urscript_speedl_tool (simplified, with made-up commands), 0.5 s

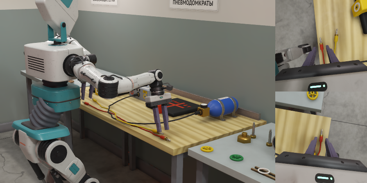R 121 652 1794, 15 97 -21, -81 0 -59, 36. L -324 652 2381, -16 97 21, 79 0 61, 44. Base. Camera 708, 0 25 97, 100 0 0

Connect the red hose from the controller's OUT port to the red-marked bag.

right: speedl(in_tool([-0.018, 0.000, 0.067, 0.00, 0.00, 0.00]), a=5)
right: rq_move(183)
left: speedl(in_tool([-0.016, 0.002, 0.068, 0.03, 0.00, -0.02]), a=5)
left: rq_move(183)
set_base([0.000, 0.000, 0.000])
